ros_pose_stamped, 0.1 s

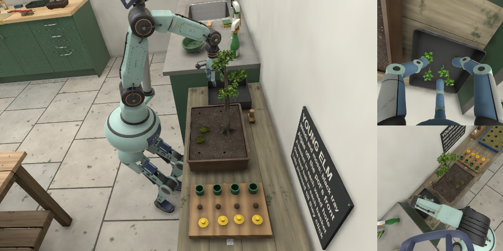R 316 291 154, 2 2 -100, -19 98 2, 57, tips 0 -37 147, 31 18 147, -31 18 147. Base. Camera 772 -783 911, -39 62 -68, 89 43 -12
pose: {position: {x: 0.3161, y: 0.2907, z: 0.1539}, orientation: {x: -0.096, y: 0.995, z: 0.009, w: 0.013}}
gripper: {position: 0.0566}
thumb: {thumb_x: 0.0000, thumb_y: -0.0366, thumb_z: 0.1467}
index: {index_x: 0.0313, index_y: 0.0180, index_z: 0.1466}
middle: {middle_x: -0.0314, middle_y: 0.0181, middle_z: 0.1466}
base: {forward: 0.0000, left: 0.0000, turn_left: 0.000}

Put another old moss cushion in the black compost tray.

pose: {position: {x: 0.3180, y: 0.2286, z: 0.1529}, orientation: {x: -0.022, y: 1.000, z: 0.007, w: 0.017}}
gripper: {position: 0.0567}
thumb: {thumb_x: 0.0000, thumb_y: -0.0369, thumb_z: 0.1467}
index: {index_x: 0.0315, index_y: 0.0179, index_z: 0.1466}
middle: {middle_x: -0.0313, middle_y: 0.0178, middle_z: 0.1465}
